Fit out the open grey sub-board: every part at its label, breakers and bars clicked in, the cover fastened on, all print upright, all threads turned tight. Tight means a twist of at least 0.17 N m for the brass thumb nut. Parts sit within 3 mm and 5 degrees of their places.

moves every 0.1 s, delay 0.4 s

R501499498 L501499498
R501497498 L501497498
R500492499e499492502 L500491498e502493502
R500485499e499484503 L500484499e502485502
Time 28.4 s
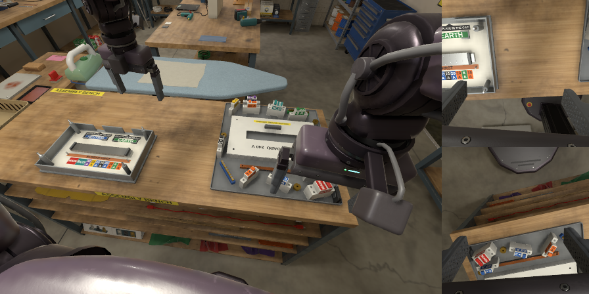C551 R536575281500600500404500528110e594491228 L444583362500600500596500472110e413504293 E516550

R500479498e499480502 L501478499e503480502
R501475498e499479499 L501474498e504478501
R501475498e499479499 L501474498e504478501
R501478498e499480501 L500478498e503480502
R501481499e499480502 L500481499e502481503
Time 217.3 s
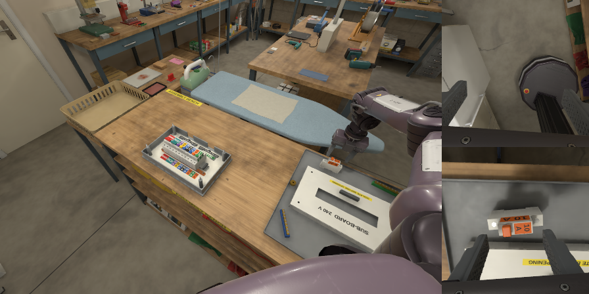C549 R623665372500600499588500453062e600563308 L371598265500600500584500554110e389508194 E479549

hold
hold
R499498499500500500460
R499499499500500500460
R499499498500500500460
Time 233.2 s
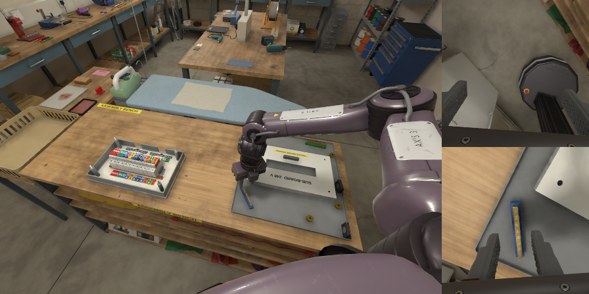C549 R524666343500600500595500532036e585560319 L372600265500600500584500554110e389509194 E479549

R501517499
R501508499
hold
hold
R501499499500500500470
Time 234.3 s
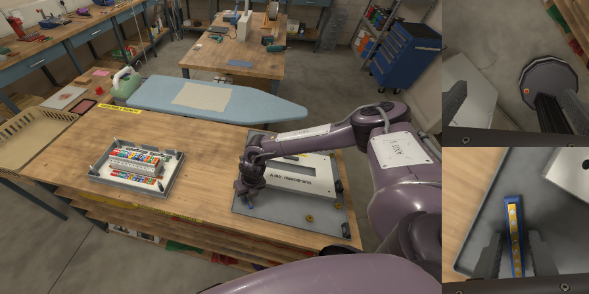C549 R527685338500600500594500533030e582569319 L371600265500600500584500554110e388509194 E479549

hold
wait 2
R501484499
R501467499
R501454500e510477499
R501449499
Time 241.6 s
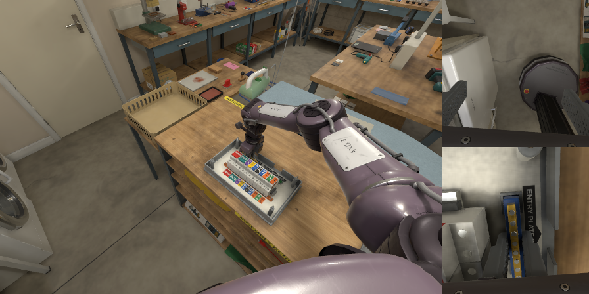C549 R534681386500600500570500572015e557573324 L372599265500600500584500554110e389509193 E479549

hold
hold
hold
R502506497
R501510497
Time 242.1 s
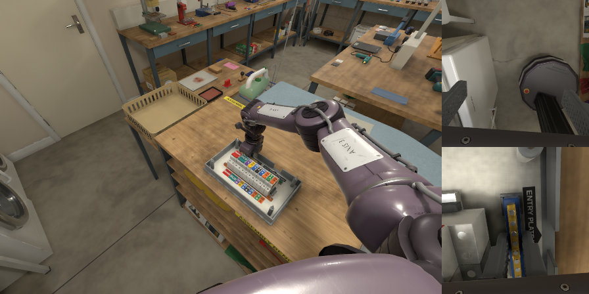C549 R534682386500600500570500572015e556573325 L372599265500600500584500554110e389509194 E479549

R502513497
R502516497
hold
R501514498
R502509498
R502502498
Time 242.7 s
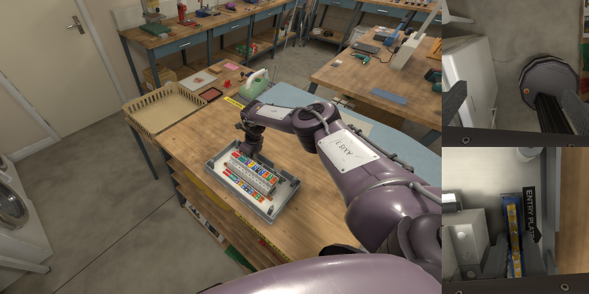C549 R534682387500600501570500572015e554575326 L372599265500600500584500554110e389509195 E479549

R502499498
R501497498
hold
R501496498
hold
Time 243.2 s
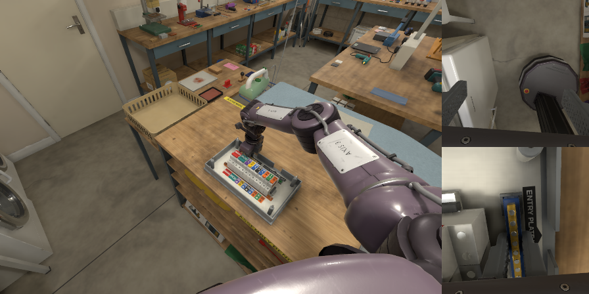C549 R534682387500600500570500572015e555574325 L372600266500600500584500554110e389509196 E479549

hold
R501497498500500500510
R501497498500500500507
hold
hold
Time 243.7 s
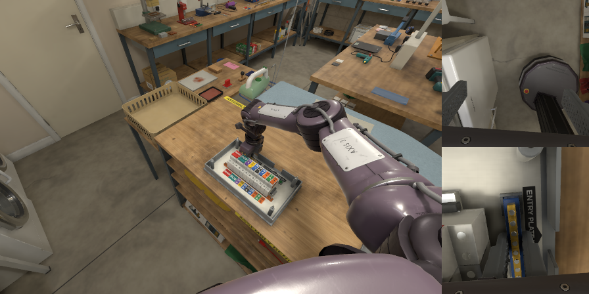C549 R534682385500600500570500572015e557573324 L372599265500600500584500554110e389509193 E479549

hold
hold
hold
hold
hold
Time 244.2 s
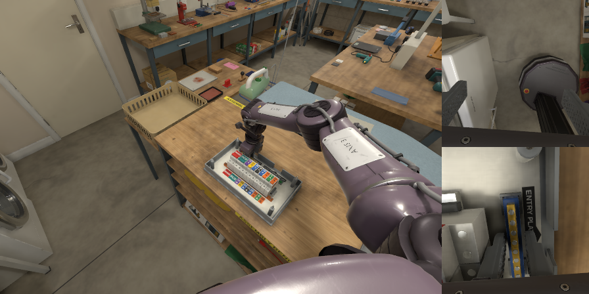C549 R534681386500600500570500572022e557573324 L372599265500600500584500554110e389509193 E479549

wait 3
R501498498
hold
R501499498
hold
hold
R501486498
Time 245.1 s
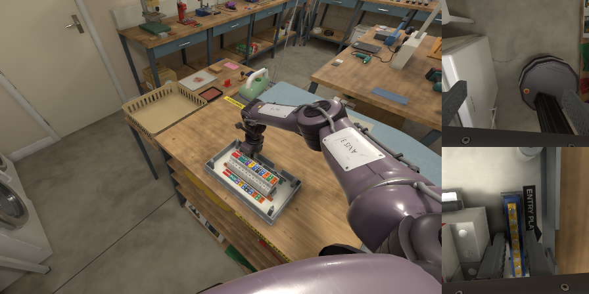C549 R534681385500600500570500572022e557573324 L372599265500600500584500554110e389509193 E479549

R501471498
R502461499
R502458498e511473503
R501461498
R501469498499500500500
R500483499
hold
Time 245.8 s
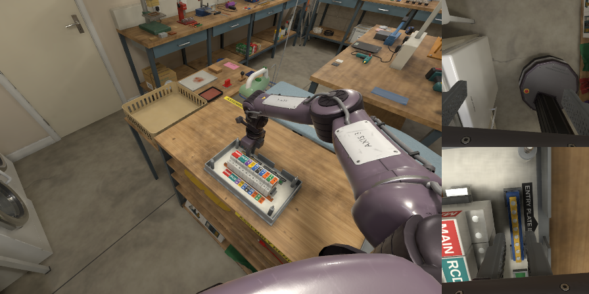C549 R534668385500600501570500572022e565562325 L372599265500600500584500554110e389509193 E479549

R501499499
hold
hold
B496498500
B489494500
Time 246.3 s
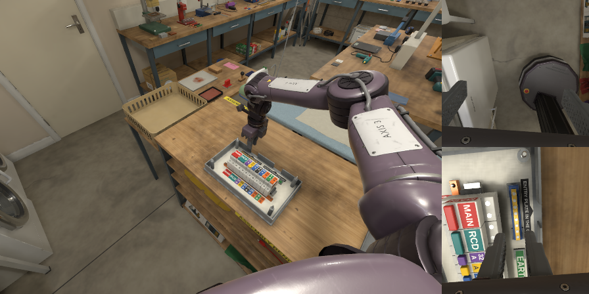C549 R534658385500600500570500572022e567557325 L372599265500600500584500554110e389509194 E479549

B480489500
B472484500
B464480500
B458476501
B453473501
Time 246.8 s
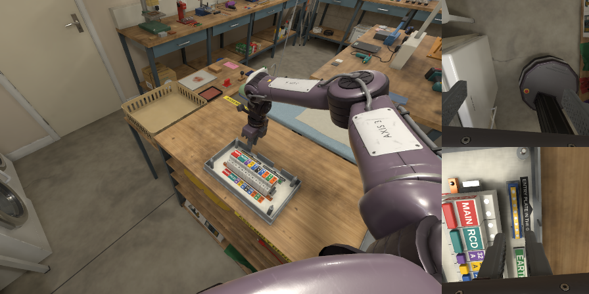C549 R535658385500600499570500572022e568557324 L372600264501600500584500554110e390509192 E479549

B449471500
B446470500
B443468500
B442467500
B441467500
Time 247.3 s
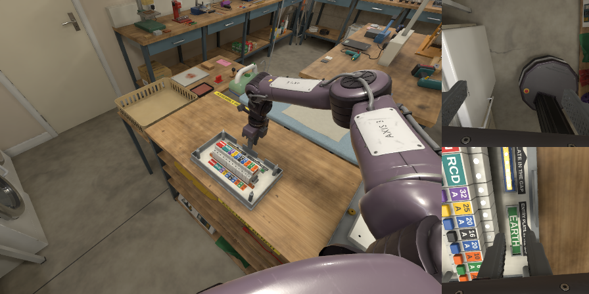C549 R534657385500600500570500572022e568557325 L372599264500600500584500554110e389509193 E479549

B442468501
B444469501
B448470500
B452473500
B458476500
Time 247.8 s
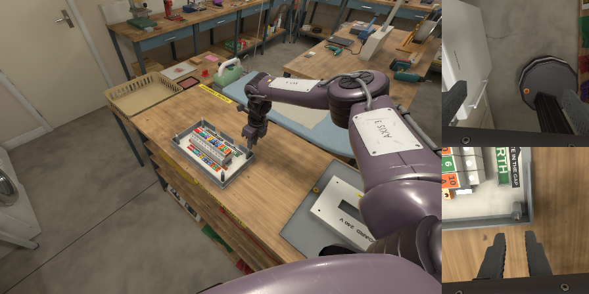C549 R534658385500600500570500572022e567557325 L372599265500600500584500554110e389509193 E479549

B464480500
B470483500
B477487500
B486492500
B494497500
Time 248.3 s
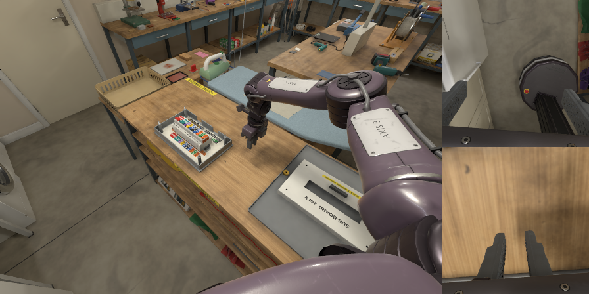C549 R533658386500600500570500572022e565557326 L371599265500600500584500554110e388509195 E479549

hold
hold
hold
hold
hold
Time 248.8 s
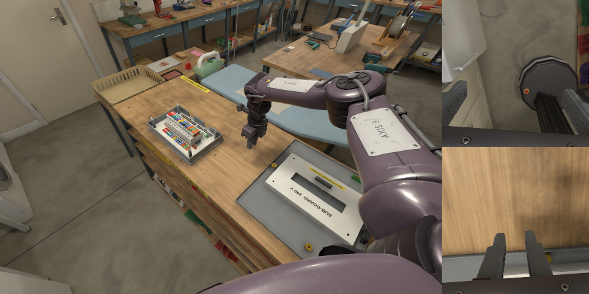C549 R533658386500600500570500572022e564558327 L371599266500600500584500554110e387509195 E479549

hold
hold
hold
hold
R512490496500500500514
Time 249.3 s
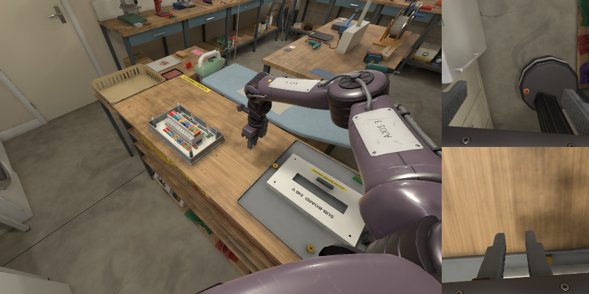C549 R534658385500600500570500572022e567557325 L372599265500600500584500554110e389509193 E479549

R526482492500501500500
R543484488
R556490486500501500500
R562495485500501500500
R561499485
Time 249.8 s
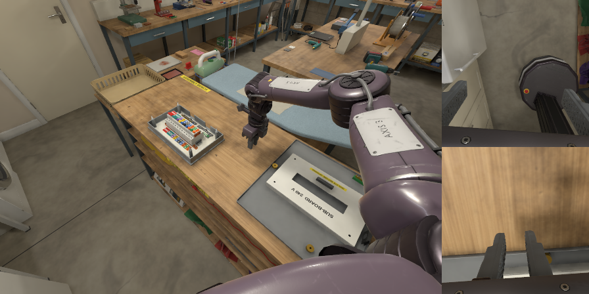C549 R536656385500600499570500572022e569556324 L372600265500600500584500554110e389509193 E479549

R560500485500501500500
R560500485
R560499484500501500500
R560499484
R560499484500501500500
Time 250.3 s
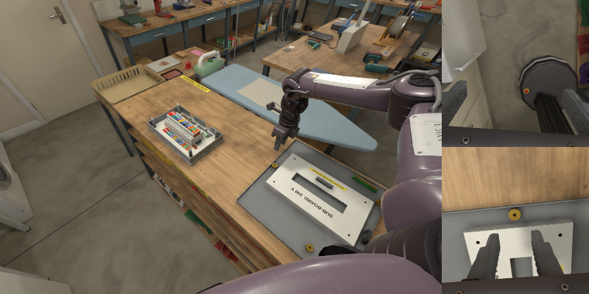C549 R564651378500600500571500570036e591552315 L371599265500600500584500554110e388509194 E479549

R560499485500501500500
R560499485500501500500
R559499485500501499500
R559500485500501499500
R559501484500501500500
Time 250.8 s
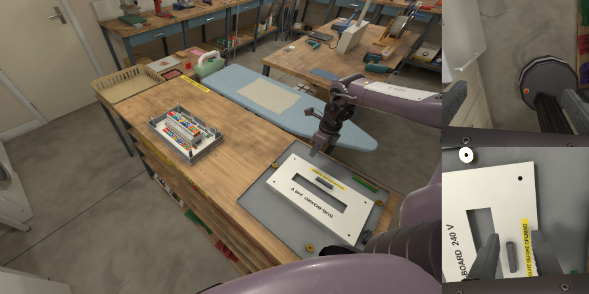C549 R598651370500600500572500569036e607553302 L371599265500600500584500554110e388509194 E479549

R558506485500501500500
R555512486500501499500
R542520489500501499500
R528524493
R514522495500501500500
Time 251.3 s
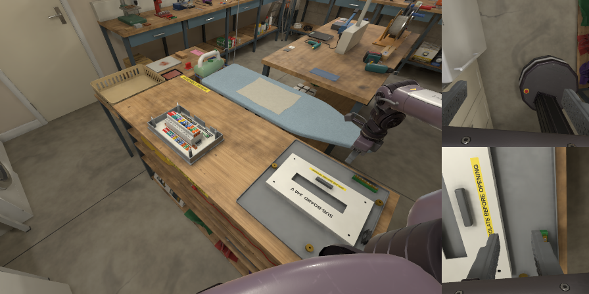C549 R631652362499600500574501568036e612555295 L371599265500600500584500554110e388509194 E479549

R505516497
R501508498501501499500
hold
R499499498
hold
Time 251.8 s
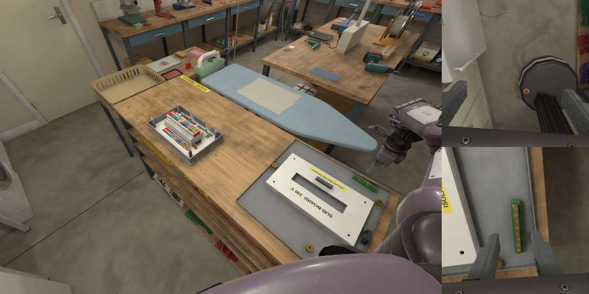C549 R651663357499600499575501567036e605564302 L371599265500600500584500554110e388509194 E479549

hold
hold
R499498499
R498498499
R498498499
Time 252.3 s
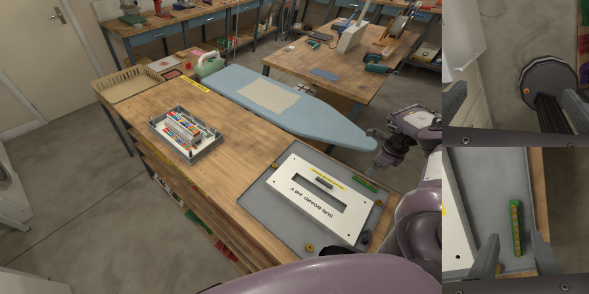C549 R652666357500600500575500566036e605565302 L371599265500600500584500554110e388509194 E479549

hold
hold
hold
R505513491500500500493
R510527485
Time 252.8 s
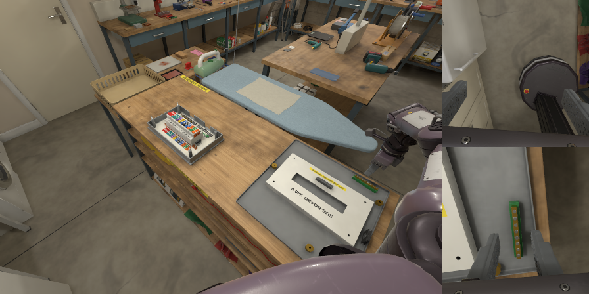C549 R651665357500600500575500566036e605565302 L371599265500600500584500554110e388509194 E479549

R509534488
R504534495
R500527498
R499516499
R499506499
hold
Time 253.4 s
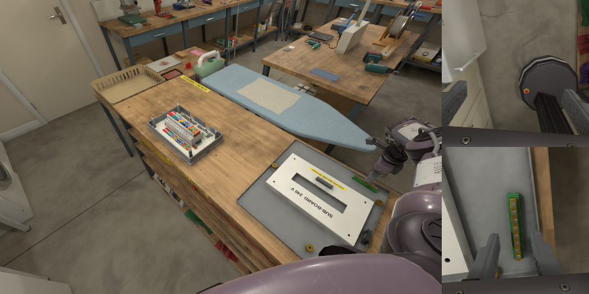C549 R655675353500600500575501566033e603573302 L371599265500600500584500554110e388509194 E479549

hold
R499499498501500500471
R499499499
hold
hold
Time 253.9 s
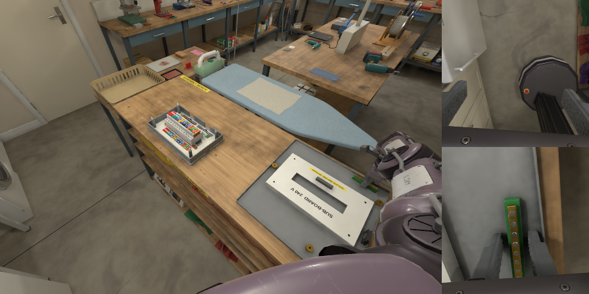C549 R655684353500600500575500566029e599584302 L371599265500600500584500554110e388509194 E479549

hold
hold
hold
hold
hold
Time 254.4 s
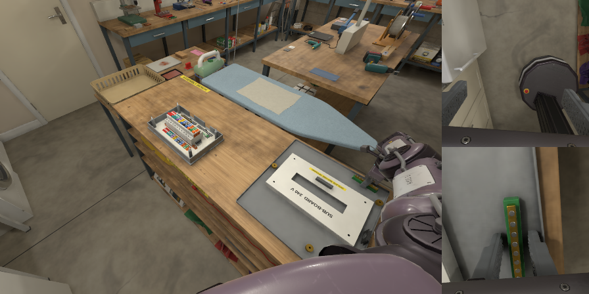C549 R655684353500600500575500566029e599583302 L371599265500600500584500554110e388509194 E479549

hold
R500483499
R500466499
R499452498
R498447497
R498452496
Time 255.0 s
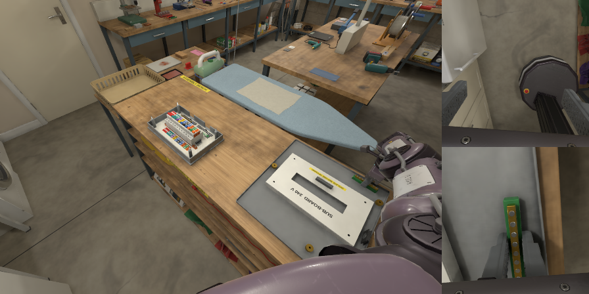C549 R655684353500600500575500566015e599583302 L371599265500600500584500554110e388509194 E479549

R498463496499500500500
R499480497
R499493498
hold
hold
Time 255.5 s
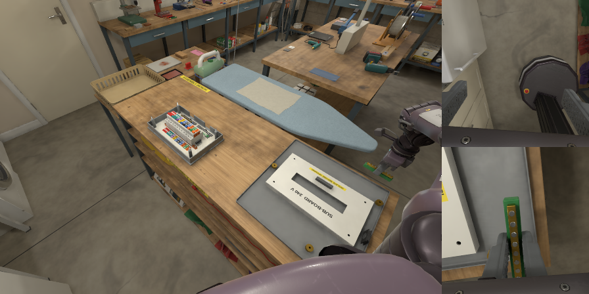C549 R655659353500600501575500566015e609562298 L371599265500600500584500554110e388509194 E479549

hold
B503502499
B508506497
B514511495
B520516494
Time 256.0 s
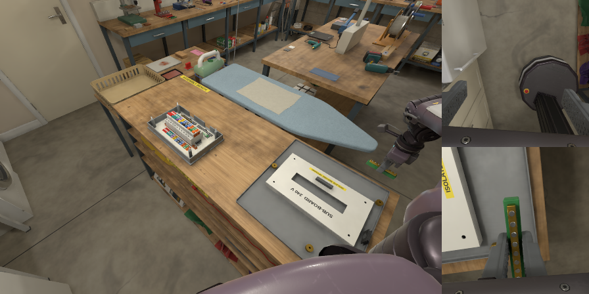C549 R655656353500600500575500566015e610560297 L371599265500600500584500554110e388509194 E479549

B526520492
R497498500 B532524490
B536527489
B540530487
B543533486
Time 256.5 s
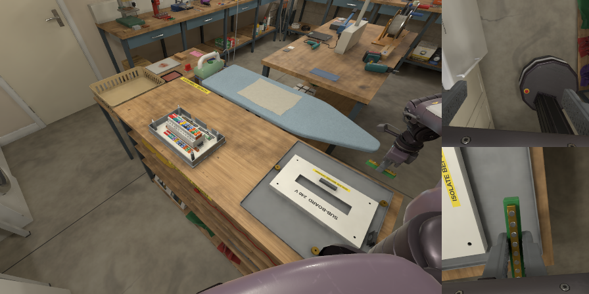C549 R654657354500600500575500566015e610560298 L370599266500600500584500554110e388509194 E479549

B547536485
B550538484
B552539483
B553540483
B554541483
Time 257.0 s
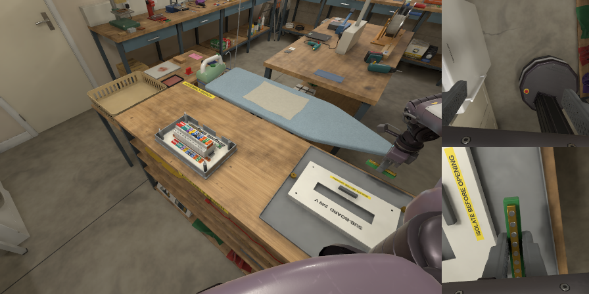C549 R654657353500600500575500566015e611560297 L371599265500600500584500554110e390509192 E479549

B555542482
B555541482
B554540483
B551539484
B549537484
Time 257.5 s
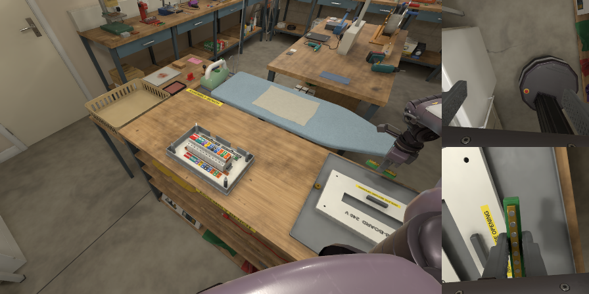C549 R655656353500600500575500566015e613560296 L371599265500600500584500554110e391509192 E479549

B547535485
B543533486
B539530487
B535527489
B530523491
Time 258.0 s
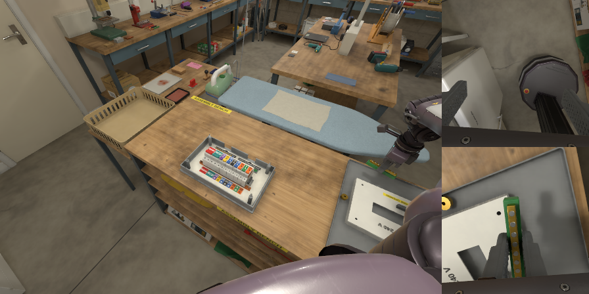C549 R655656353500600500575500566015e613560296 L371599265500600500584500554110e391509191 E479549

B525519492
B520515493
B514511495
B508506498
hold
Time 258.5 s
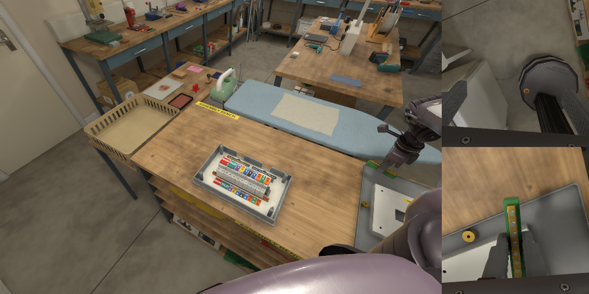C549 R655656353500600500575500566015e612560296 L372599265500600500584500554110e391509192 E479549

hold
hold
hold
hold
hold
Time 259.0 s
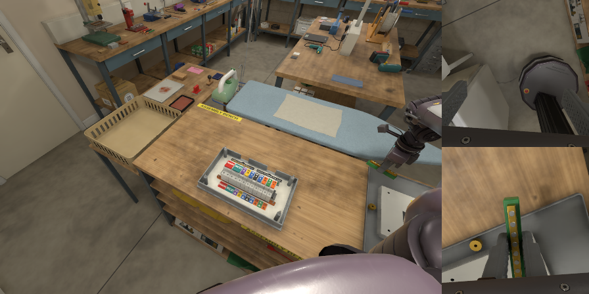C549 R655656352500600500575500566015e611560297 L372599265500600500584500554110e389509193 E479549

hold
hold
hold
hold
R487490499500498500500
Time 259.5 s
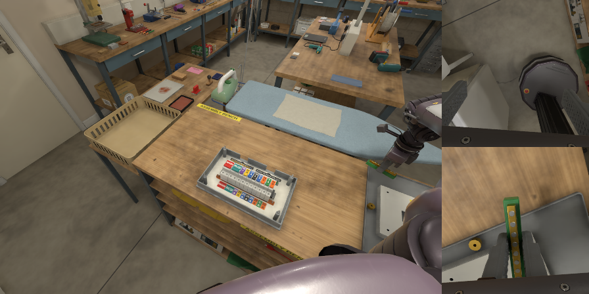C549 R655656353500600500575500566015e610560297 L371599265500600500584500554110e388509194 E479549

R472482501500496500500
R455482501500495500500
R443488501500495500500
R437494502500495500500
R436498502500495501500
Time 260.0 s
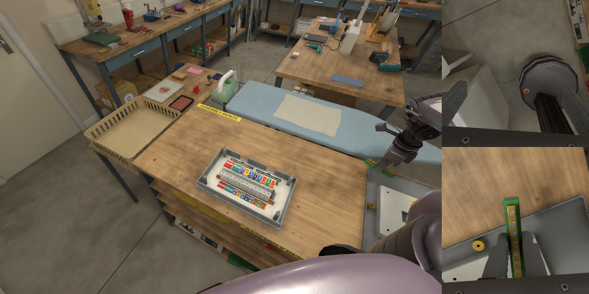C549 R651654353500600500574500568015e611558296 L371599265500600500584500554110e388509194 E479549

R436499503500495501500
R436499503500495500500
R436499502500495500500
R437499501500495501500
R437499502500495501500e485495523 Le499501502
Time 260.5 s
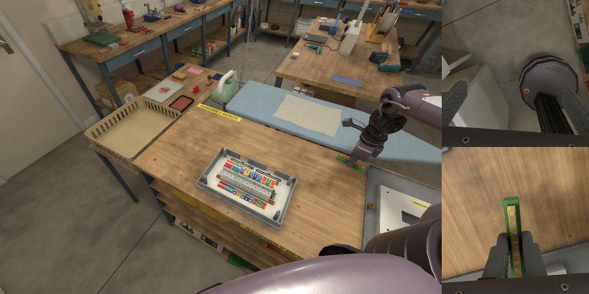C549 R619650356500600500567500574015e617555286 L371599265500600500584500554110e388509195 E479549

R437499503500495500500
R437499503500495500500
R437502502500495501500
R441506502500495501500
R450512502500495500500
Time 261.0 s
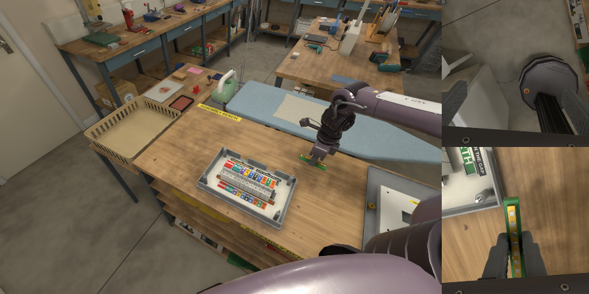C549 R584650358500600500559500580015e613554293 L371599265500600500584500554110e388509194 E479549

R467523501500496500500
R483533500500497501500
R495538499e484512512
R501538499501500500500
R502529499
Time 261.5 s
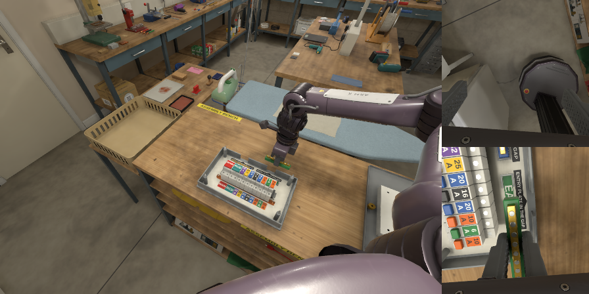C549 R553655360500600500551500586015e600554309 L371599265500600500584500554110e389509194 E479549

R501519499
R501509499
hold
hold
hold
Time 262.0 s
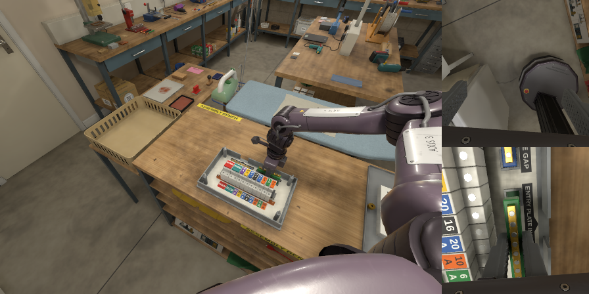C549 R551674360500600500550500586015e592561314 L371599265500600500584500554110e388509194 E479549

hold
hold
hold
R501499499
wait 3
R501508499
R501515499500499500500
R501510499
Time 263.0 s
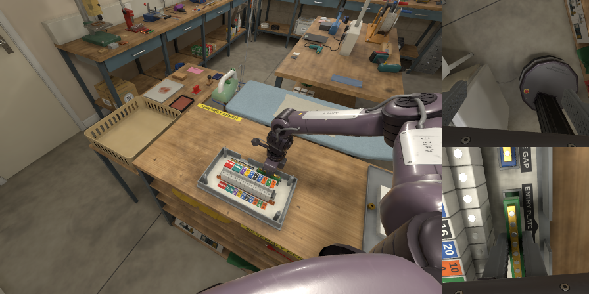C549 R551675360500600500550500586015e592562315 L371599265500600500584500554110e388509194 E479549

hold
R501499499
hold
R500500499
R500503499
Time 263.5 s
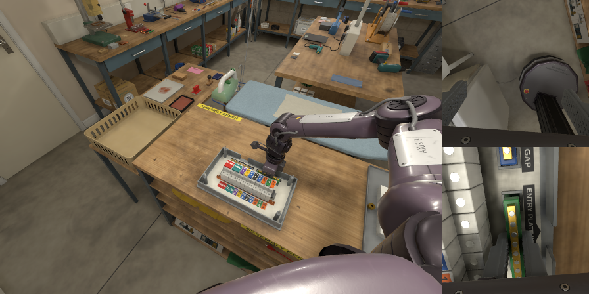C549 R551679360500600500549500587015e590564315 L371599265500600500584500554110e388509194 E479549

R500505499500501501500
R500504500
R499502500
R498502500
R497503501
R498504500
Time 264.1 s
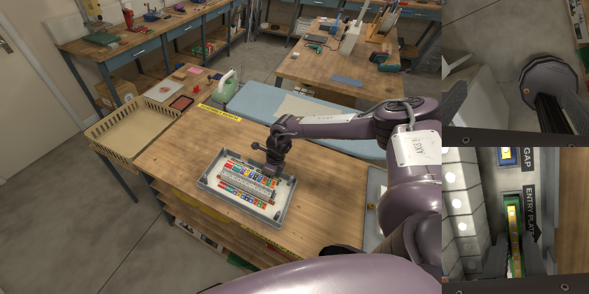C549 R551681360500600500550500586015e590565315 L371599265500600500584500554110e388509194 E479549

R500504499
R501501498
hold
hold
hold
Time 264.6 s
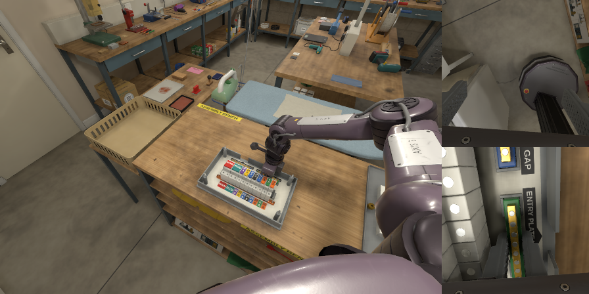C549 R551682360499600500550500586015e589565316 L371599265500600500584500554110e388509194 E479549

R501506498
R501511498
R501513498
R501515498
hold
hold
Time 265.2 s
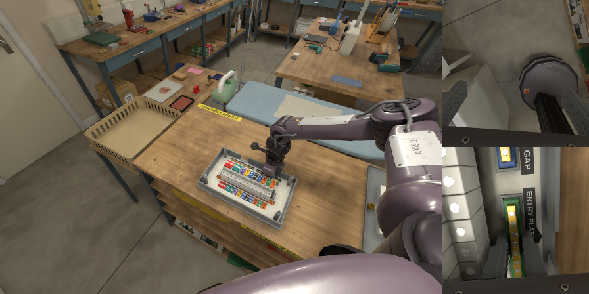C549 R551682361499600501550500586015e589566317 L371599265500600500584500554110e388509195 E479549

R501509498
R501503498
R501499498
R501497498
hold
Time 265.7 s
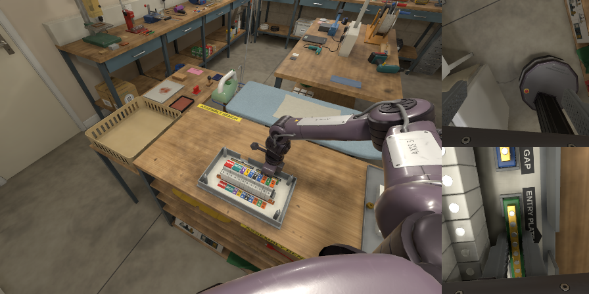C549 R551682362499600501550500586015e589566317 L371600266500600500584500554110e388509196 E479549

hold
hold
hold
R500497499500499500510
R500497499500499500507
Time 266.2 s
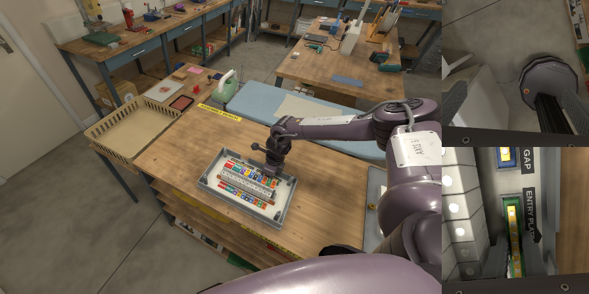C549 R551682360499600501550500586015e590565315 L371599265500600500584500554110e388509194 E479549

hold
hold
hold
R501500498
hold
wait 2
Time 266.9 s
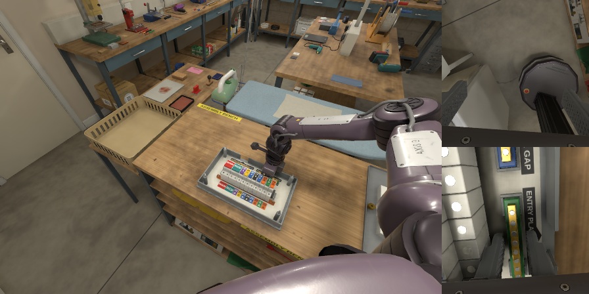C549 R551681360499600501550500587022e590565315 L372599265500600500584500554110e388509194 E479549

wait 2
R500486499
R500472499
R501461500500501500500
R501457499
R500461499
